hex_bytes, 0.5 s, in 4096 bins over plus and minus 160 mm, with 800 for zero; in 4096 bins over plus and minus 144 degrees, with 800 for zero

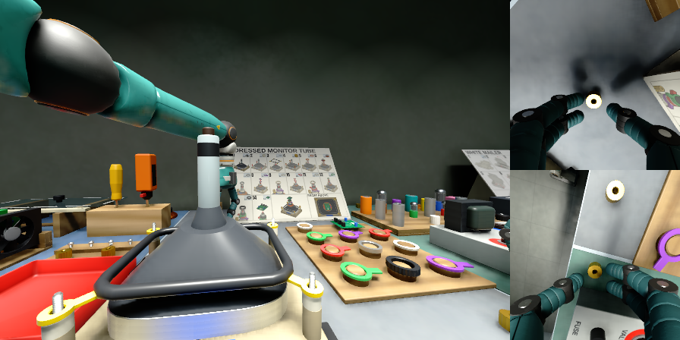R 408 143 211, 0 100 0, -43 0 90, 26, tips 0 -22 145, 12 21 146, -12 21 146. L -88 154 471, -1 100 0, 57 0 82, 26, tips 0 22 146, 12 -21 147, -12 -21 147. Base. Head -7 2. Camera 198, 0 4 100, 100 0 0

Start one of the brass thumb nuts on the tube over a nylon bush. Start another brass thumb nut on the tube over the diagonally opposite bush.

7D07EF981800800800CBD80080080080080080080080080080D8028FE800800800CB3800800800800800800800800800800800800800800
